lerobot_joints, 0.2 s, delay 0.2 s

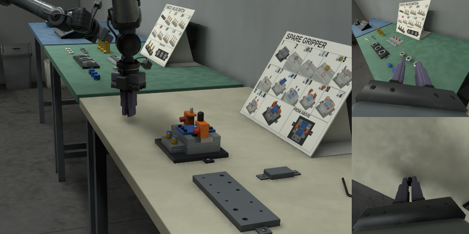R joints 96 9 -119 92 -62 4 -52, 457 -29 31, 0 0 -100, 71 -71 0, 12. L joints 48 76 -76 124 17 -95 -108, 496 477 190, 57 72 -38, 66 -69 -32, 29. Torso joints 437. Base. Camera 91 -1489 455, 32 90 -28, 94 -33 2
{"right_j1.pos": 95.6, "right_j2.pos": 9.0, "right_j3.pos": -118.8, "right_j4.pos": 92.3, "right_j5.pos": -61.7, "right_j6.pos": 4.2, "right_j7.pos": -52.1, "right_grip.pos": 13, "left_j1.pos": 48.3, "left_j2.pos": 76.2, "left_j3.pos": -76.1, "left_j4.pos": 124.4, "left_j5.pos": 17.2, "left_j6.pos": -94.7, "left_j7.pos": -107.6, "left_grip.pos": 31, "t1.pos": 436.9, "forward.pos": 0.0, "left.pos": 0.0, "turn_left.pos": 0.0}

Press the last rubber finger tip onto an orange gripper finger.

{"right_j1.pos": 102.1, "right_j2.pos": 16.4, "right_j3.pos": -116.1, "right_j4.pos": 97.1, "right_j5.pos": -66.2, "right_j6.pos": 9.0, "right_j7.pos": -52.0, "right_grip.pos": 0, "left_j1.pos": 48.3, "left_j2.pos": 76.2, "left_j3.pos": -76.1, "left_j4.pos": 124.4, "left_j5.pos": 17.2, "left_j6.pos": -94.7, "left_j7.pos": -107.6, "left_grip.pos": 31, "t1.pos": 436.9, "forward.pos": 0.0, "left.pos": 0.0, "turn_left.pos": 0.0}
